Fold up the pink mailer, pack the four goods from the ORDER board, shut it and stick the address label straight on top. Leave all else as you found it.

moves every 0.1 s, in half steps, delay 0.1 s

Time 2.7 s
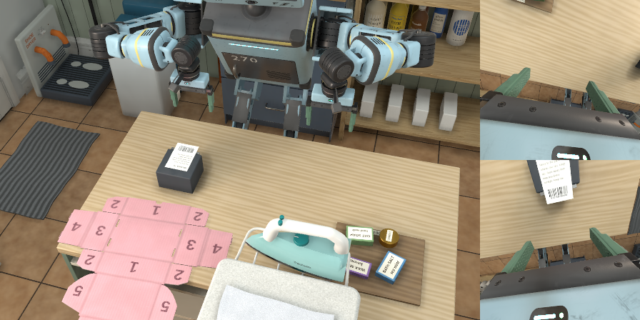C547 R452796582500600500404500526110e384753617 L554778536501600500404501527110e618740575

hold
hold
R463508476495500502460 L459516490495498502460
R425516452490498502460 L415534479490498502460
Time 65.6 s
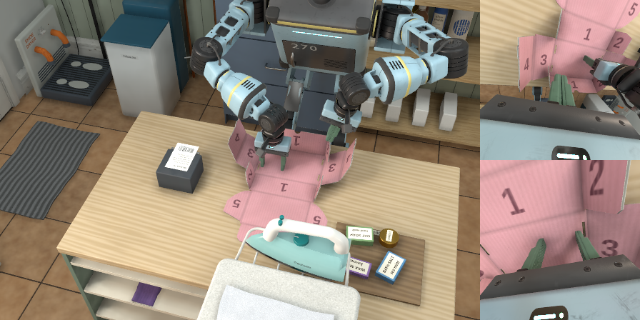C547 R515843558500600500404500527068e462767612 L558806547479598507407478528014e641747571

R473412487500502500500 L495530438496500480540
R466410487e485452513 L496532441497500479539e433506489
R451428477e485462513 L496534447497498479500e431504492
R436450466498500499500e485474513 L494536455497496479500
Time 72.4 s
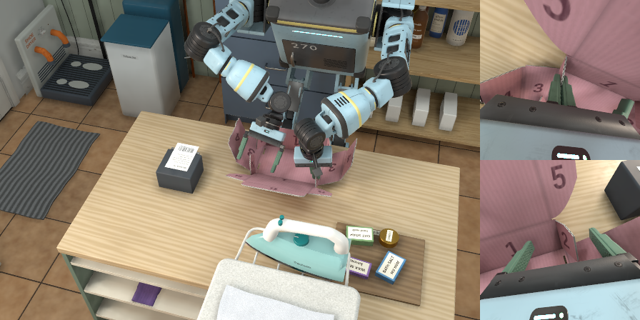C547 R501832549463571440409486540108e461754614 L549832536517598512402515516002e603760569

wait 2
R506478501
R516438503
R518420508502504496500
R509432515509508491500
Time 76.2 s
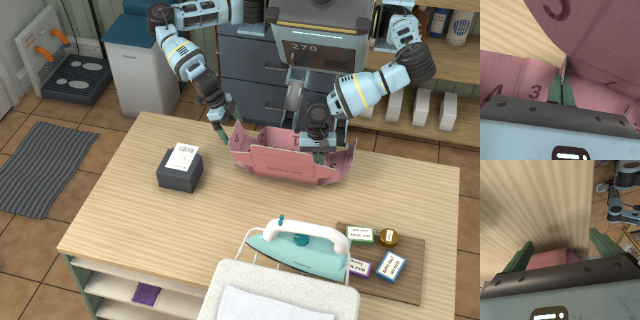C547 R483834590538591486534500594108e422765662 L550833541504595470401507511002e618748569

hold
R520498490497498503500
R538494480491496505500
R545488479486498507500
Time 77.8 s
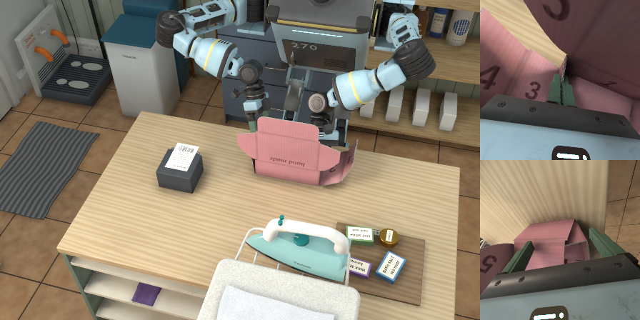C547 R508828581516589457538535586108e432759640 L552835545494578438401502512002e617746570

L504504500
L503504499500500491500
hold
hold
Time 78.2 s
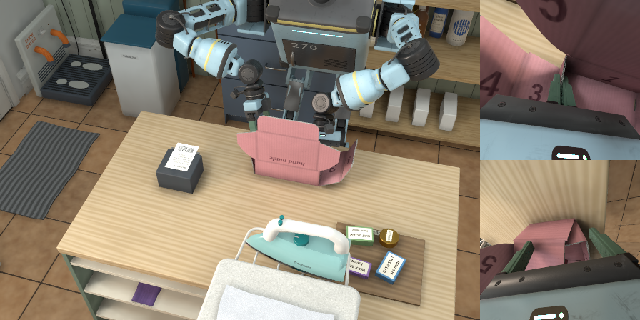C547 R508828581516589457538535586108e432759640 L552835545490578438402503520002e619746570

R502496492503500499470 L503504499500500496500
R501492483507500499500
R499488478507500499500 L503506499500500496500
R500490480507502499500
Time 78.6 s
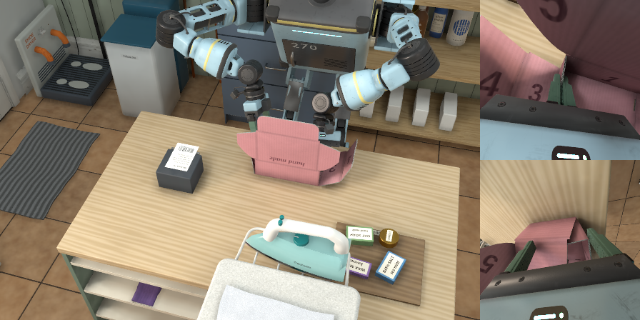C547 R508827579517590460538532587087e434758638 L552835545490578439402503519002e619746570

R501492487
hold
hold
hold
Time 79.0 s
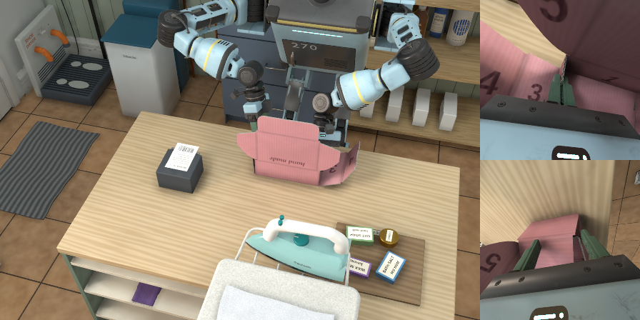C547 R508826577517591462539529587078e434757637 L552835545490578438402502519002e619746570

R503502493503486503500
R506504492504470506500
R506504492505466509500 L501504498502502492500
R506506492505466509500
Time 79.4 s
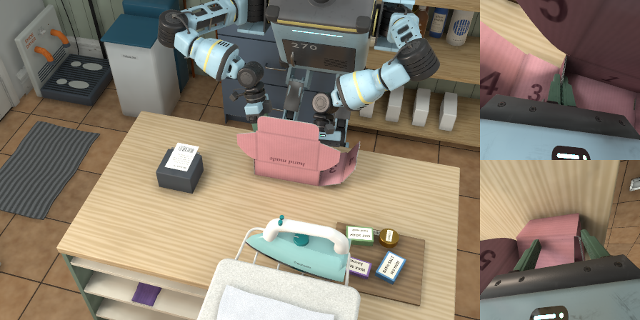C547 R509826576518592466529528591078e435757636 L552835545490578438402502519002e619746570

R509506495505464509500
R510506498503464508500
R511508501503464508500
R511508501505466509500e516492483
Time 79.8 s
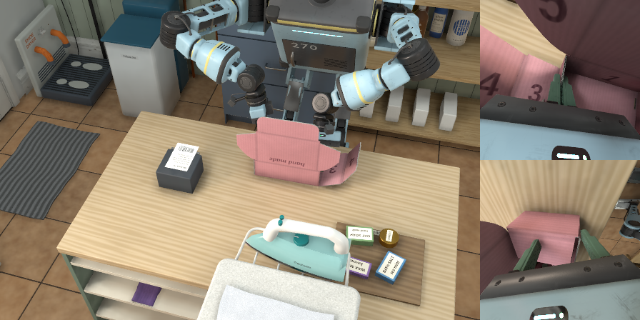C547 R511827576520594474503526596078e437756634 L552835545490578439402503520002e619746570

R510512502509466509500
R510516502514466509500
R509520504516470508500
R505522503516474508500
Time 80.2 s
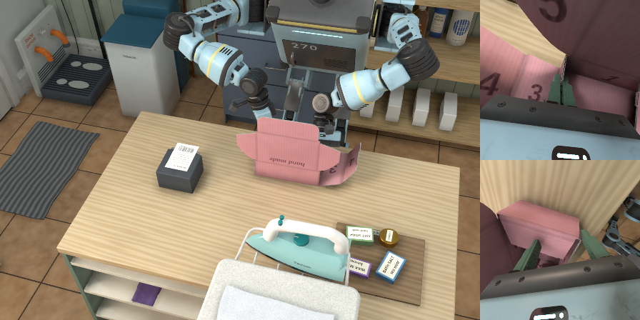C547 R513828576519597486474518595078e442756628 L552835545490578439402503520002e619746570

R504528502516482508500
R504532502517490506500
R499536502515498505500
R494534499511502505500
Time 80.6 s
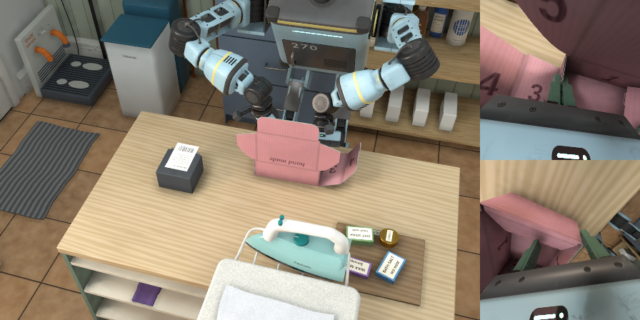C547 R514834576516599500463506593078e447759623 L552835545490578439402503520002e619746570

R494520499507502503500
hold
hold
R490502502498488508500
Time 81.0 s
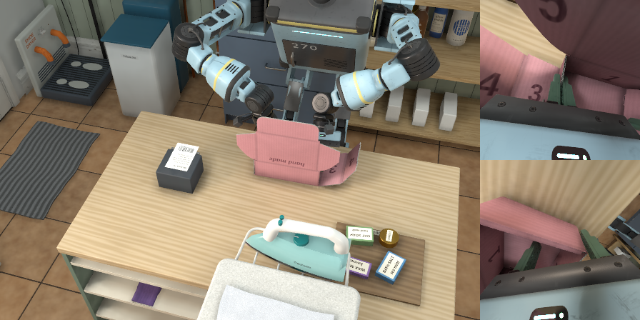C547 R513837576514599503464502593078e448760622 L552835545490578439402503520002e619746570

R483502503494474517500
R480502504493470519500
R479502502492470518500e509482495
R479502497490470517500e509478495
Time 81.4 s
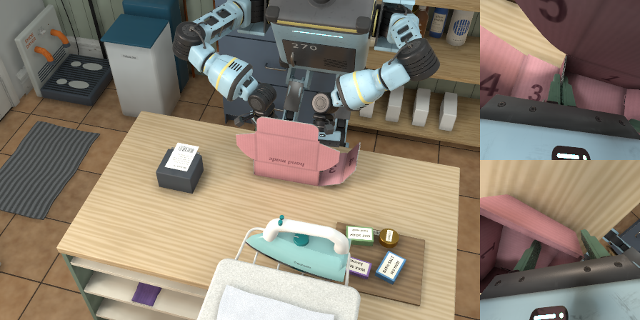C547 R511837577504600501450501587078e449758621 L552835545490579439402503520002e619746570

R484502492488470516500
R484500491485470517500
R484502491485470517500
R485500489486472516500
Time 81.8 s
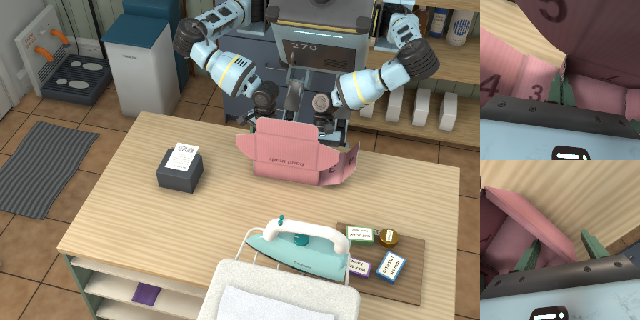C547 R507838575491599489429501571078e451754621 L552835545489579439402503520002e619746570

R486500487486472516500
R489502486483470512500
R490502484482470510500
R490502484482470510500
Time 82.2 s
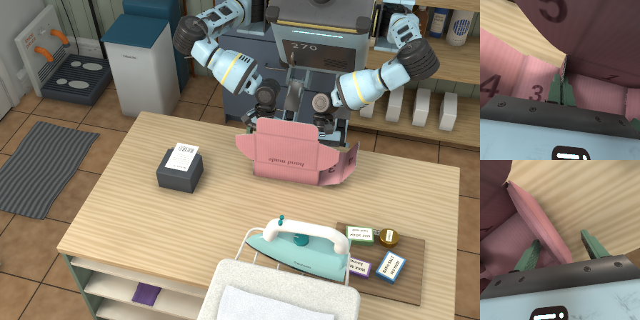C547 R504838573486596477416501555078e450753621 L552835545489579439402503521002e619746570

R490500484482470510500
R490500484485472509500
R491500485486476507500
R493500490491484505500
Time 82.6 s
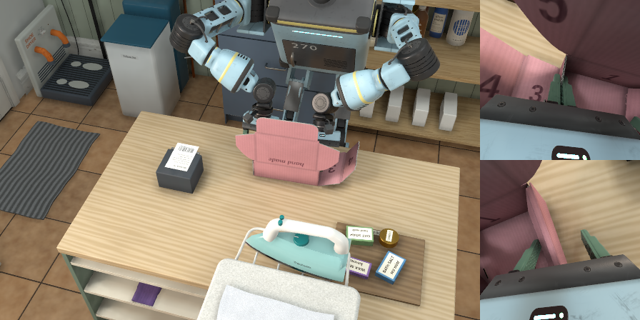C547 R502838570487591462406501534078e448753624 L552835545489579439402503520002e619746570

R495502496497492503500e499496502
R497500497497496501500
R499500497
hold
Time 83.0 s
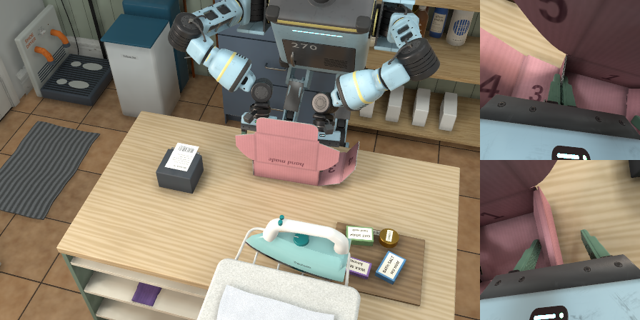C547 R502838568489589456403500526078e447752625 L552835545489579439402503521002e619746570

hold
R513502491495500502460
R524502482489498504460
R517500486492498503460
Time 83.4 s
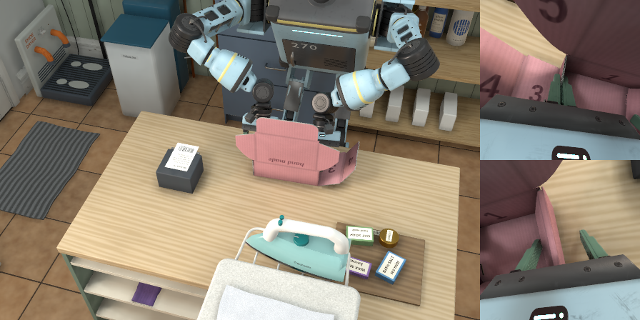C547 R504838567488588454403500526067e448753624 L552835545489579439402503520002e619746570

R505500494497498501460
R498500499500500500463 L505504498499498493500
R496498500
R493500501
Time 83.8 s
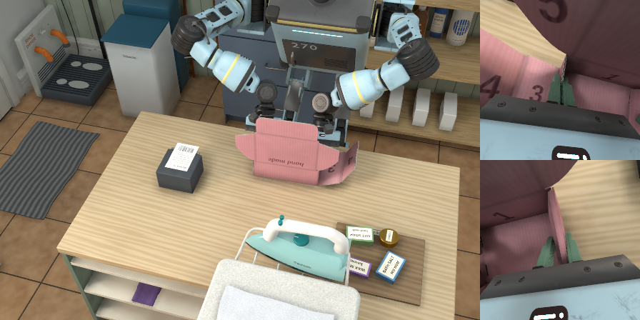C547 R505837566489586451403502525014e449753623 L552835545490579439402503520002e619746570

R496500500
R500502500
R500506500
R500512500
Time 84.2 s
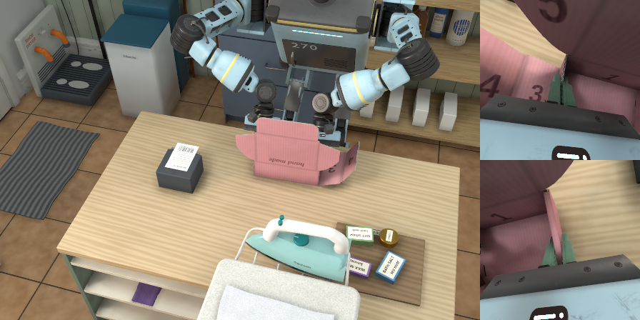C547 R504837566488586451403500525009e449753623 L552835545490578439402503520002e619746570

R500520500
R500526500
R500530500
R500530500
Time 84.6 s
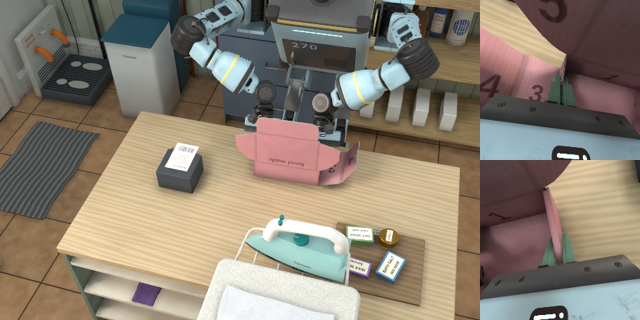C547 R504839566488586451403500524010e449754622 L552835545490578439402503520002e619746570

R498528499
hold
hold
hold
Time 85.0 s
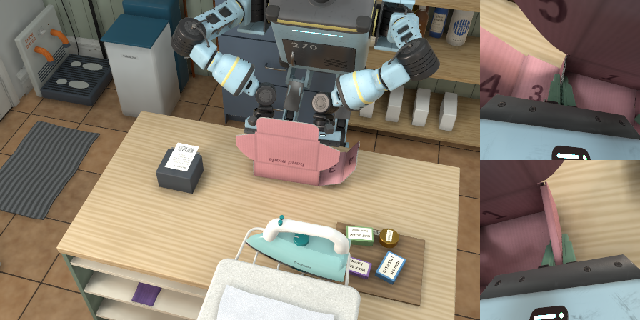C547 R504841566488587451403500524010e449756622 L552835545490578439402503520002e619746570

R497512501 L503504499499500493540
L503504499499500493540
L503504499501500494540
L499492502500500496527
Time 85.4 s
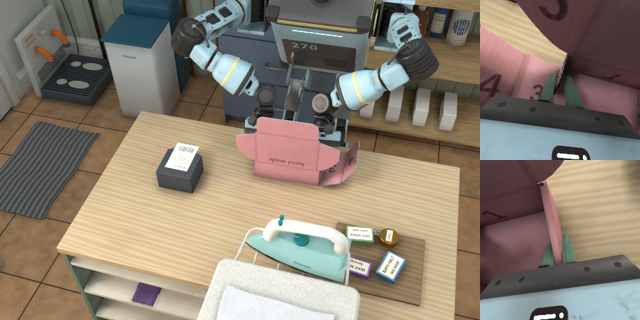C547 R504841566488586451403500524009e449756622 L552836545491578438402505520026e618746570

L502460519
L506428534503500499500
L512426527514502502500e552466511
L514440513526502505500e572484507
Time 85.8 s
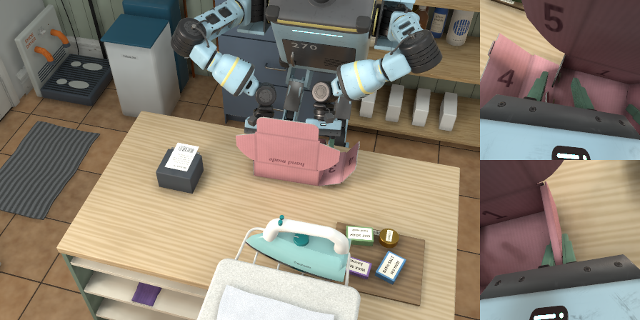C547 R504841566488586451403501524009e449756622 L553825550491579440402505521046e620740571

L517450501532504506500
L517452497534504507500
L520454496536504508500
L526458496536506508500
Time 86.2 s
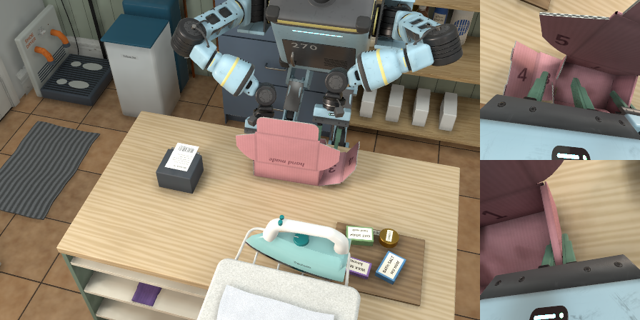C547 R504841566488586451403501524009e449756622 L558813550485592464403493523046e638736574

L542462491532506512500
L560472484524504515500
L581486478517502516500
L592500476510500518500e607534540
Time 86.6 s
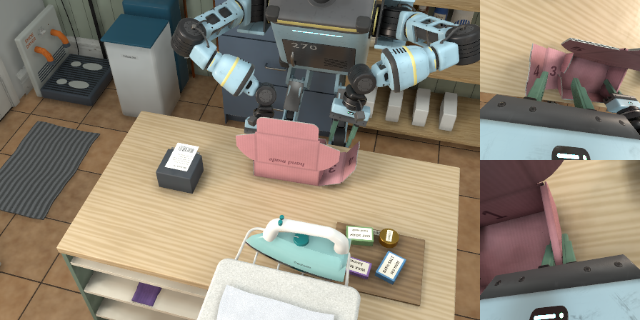C547 R504841566488586451403500524009e449756622 L568806548475595481405480524046e652739577

L596506474507500519500
L594512473504500520500
L576536478503500517500
L551566486504500515500
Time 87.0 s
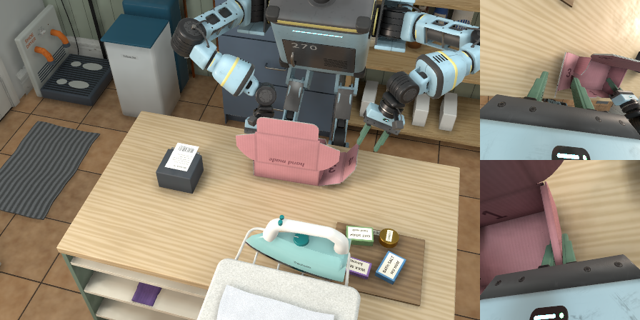C547 R504841566488586451403500524009e449756622 L589808543462591485409466523046e674749587

L519590491503500512500e518538508
L495600497502500510500
L473592505502500505500
L463572509501500503500
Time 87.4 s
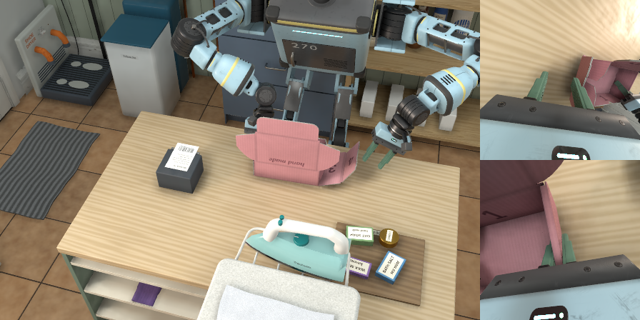C547 R504841566488586451403500524009e449756622 L591828542454588487412457522046e680758590

L448538512501500503500
L441508514
L442478515
Re502506496 L447462515e467472480
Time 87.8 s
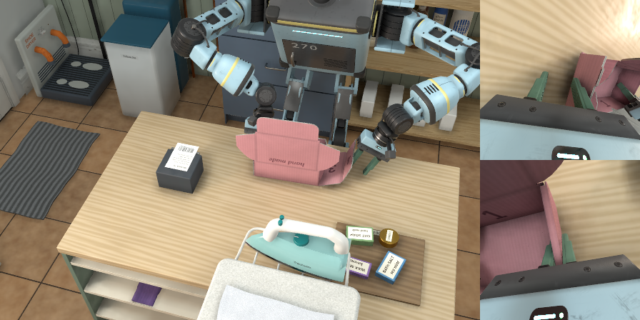C547 R504841566488586451403500525009e449756622 L580834545453587488413456522046e673761584

L442462515
L437472517
L433486517
L432496519
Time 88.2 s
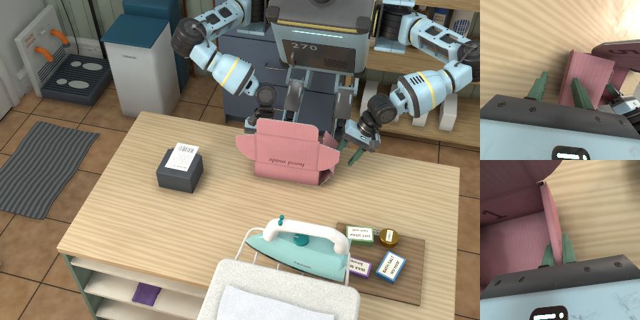C547 R504841566488586451403500525009e449756622 L568826548452587487413456522046e665756579

L433502517500500500500
L440508516e444490479
L457518511496500494500
R499510502 L470526508490498484500
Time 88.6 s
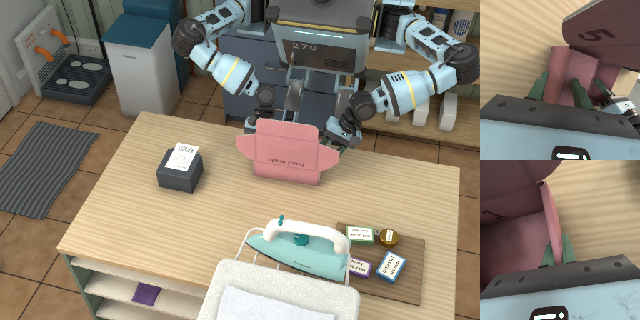C547 R504841566488586451403500525009e449756622 L554826552452587487413456522046e653754574

L483532503485496475500
L493530501481496469500
L500528500477496469500
L503526499476496471500
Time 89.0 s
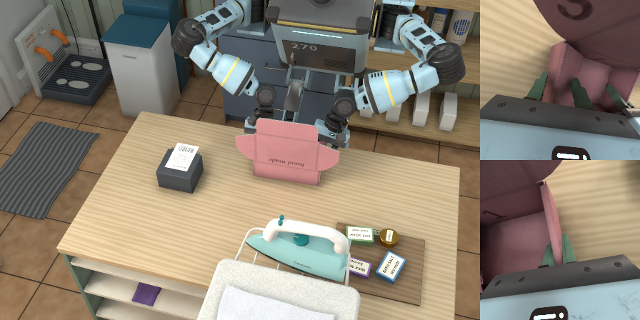C547 R504841566488586451403500525009e449756622 L551833552472592472405478524046e637750570

L505524498476496476500
L506522496477498478500
L506516496484500486500
L503510497493500492500
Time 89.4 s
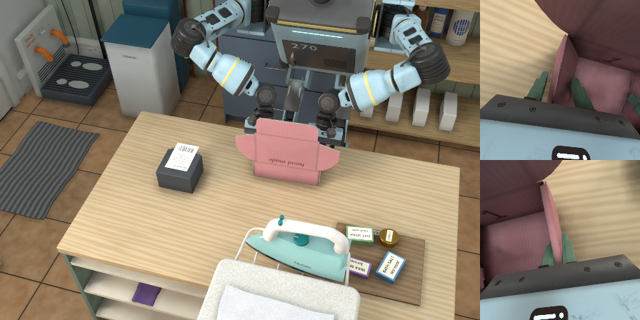C547 R504841566488586451403500525009e449756622 L552837552485590459403496524046e628749569

hold
hold
hold
L505502498494500499463
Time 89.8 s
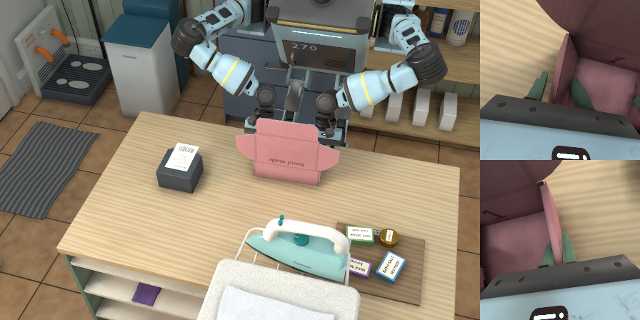C547 R504841566488586451403500525009e449756622 L552837552487589457403498524046e626749569

L511502496489500499500
L512502497492500498500
L513498495
hold
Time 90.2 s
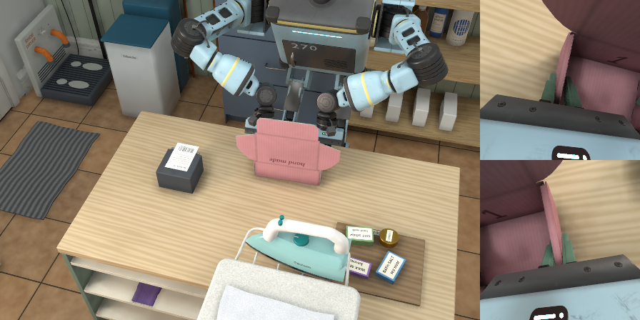C547 R505841566489586451403501524009e449756622 L554838552487587452403499525012e626749569

L503498497
hold
L503504497500500500497
L501510498
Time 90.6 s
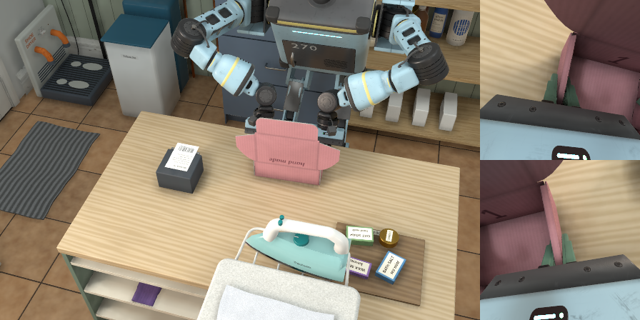C547 R505841566489586451403501524009e449756622 L554837552487587452403500525011e626749569

L501516498
L501518498
L501524498
L501528498501498498500
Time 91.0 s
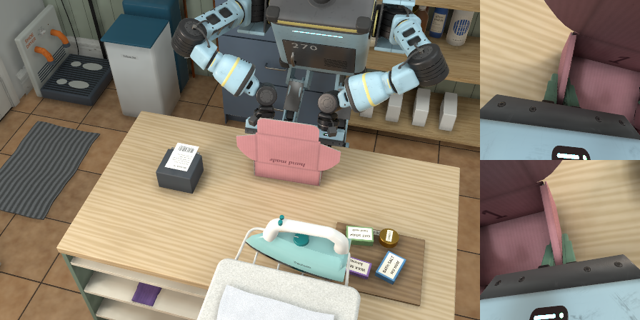C547 R505841566488586451403501524009e449756622 L555839552487587452403499525010e627750569

L500526500
L500522500
hold
hold
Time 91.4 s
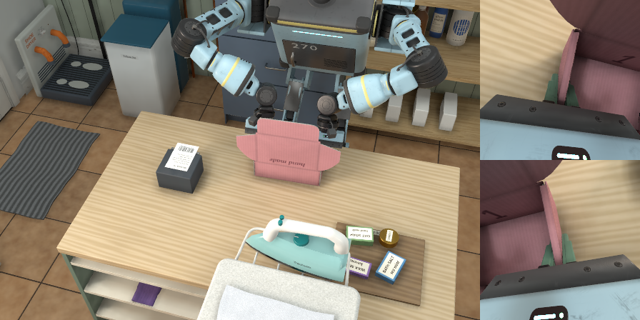C547 R505841566488586451403501524009e449756622 L555840551488586451403500525009e626752568

hold
L500520500
L500524500e492506498
L500528500e490514498
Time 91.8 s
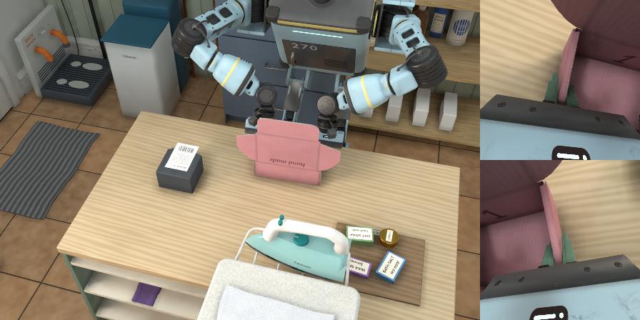C547 R505841566488586451403501524009e449756622 L555841551488587451403500524009e626752568

L500532500e493516497
L500536500e495520496
L500538500
hold
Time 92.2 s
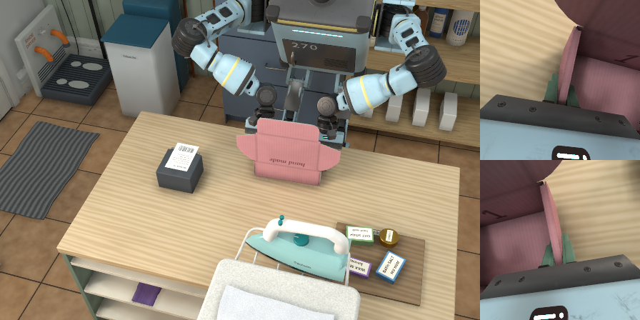C547 R505841566488586451403501525009e449756622 L555842552488587452403500524010e625751568

hold
R497508501 L501524498
R497504501 L502516501
R499500502 L502506501499500502500
R501498503500500500500 L502498501
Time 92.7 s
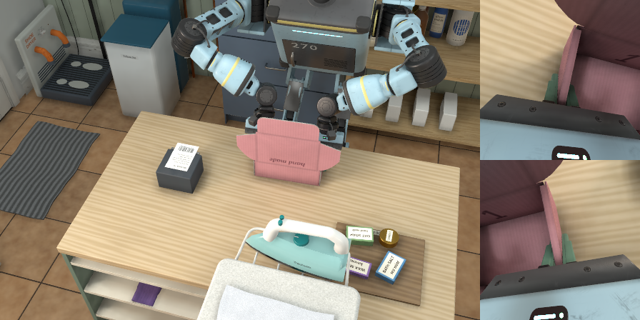C547 R505841566488587451403500525009e449756622 L555842552488588453403500524010e626751568

R502498501 L502496501
hold
hold
hold
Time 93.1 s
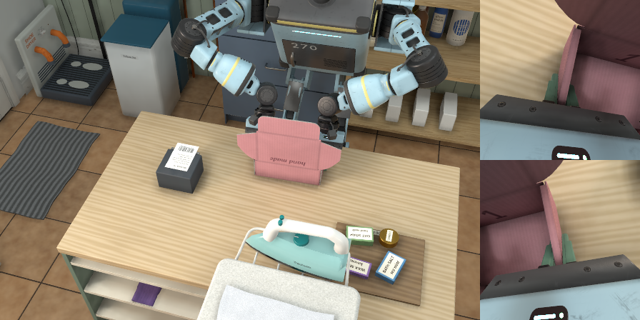C547 R505841566488586451403500524009e449756622 L555841552488588454403500524009e626751568

B504500500
B516501500
B532502500
L497504492500500500500 B546502500
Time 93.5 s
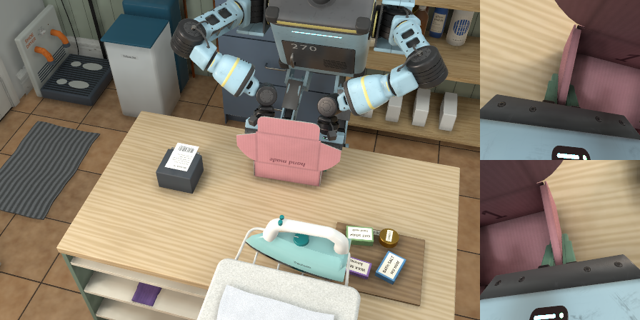C547 R504840563488586450403501524009e449756619 L554841549488587453403500525009e625751566

B552502500
B550502500
B541501499
B525501499
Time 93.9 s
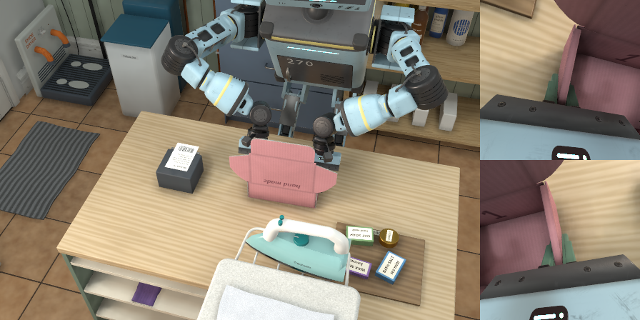C547 R499841541488586451403501524009e444756599 L549842527488588454403500525009e620751546

hold
L502496505
hold
hold
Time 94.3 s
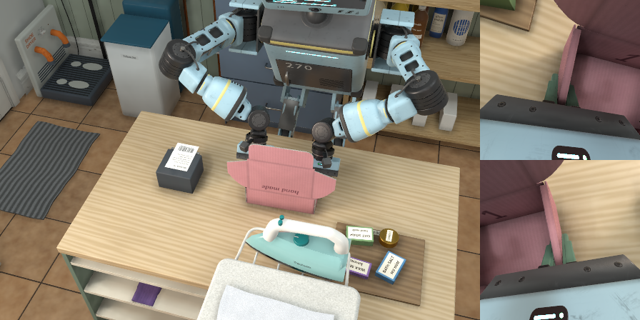C547 R498840538488586451403501525009e442756593 L548841523488588454403500525009e619751539

hold
hold
hold
hold
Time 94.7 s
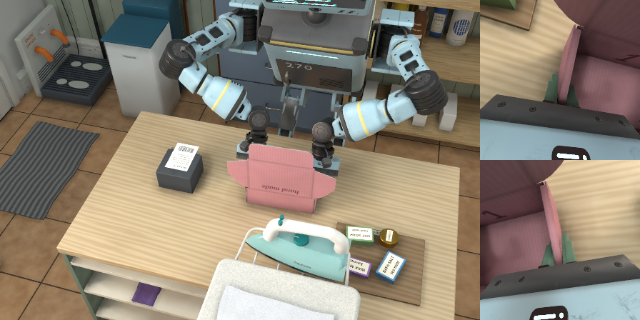C547 R498841537488586451403501525009e442756593 L548841523488588454403500525009e619751540

hold
R500500500500500500525 L500500500500500500525
hold
hold
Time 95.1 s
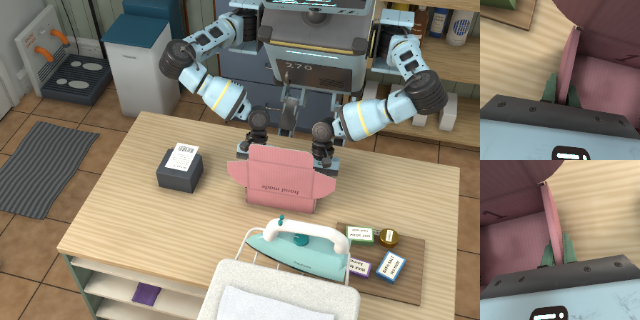C547 R498841537488586450403501525019e442756593 L548841523488588454403500525022e619751540

R500498500
L500500500
hold
R501488503 L500486504
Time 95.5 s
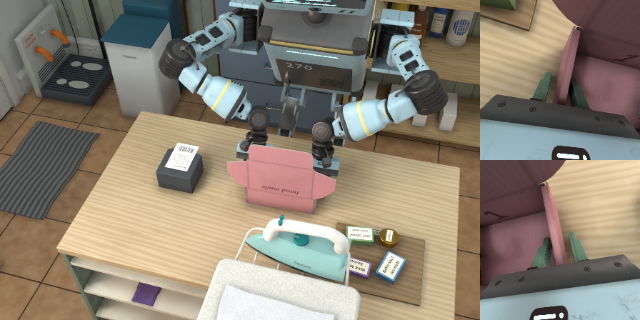C547 R498840537488586451403501525034e442755593 L548841523488588454403500525034e619751540

R503450512 L503448512
R505412522 L510412520
R502400529502498501500 L522400519
R491410529508494502500e481436542 L536414508503502499500
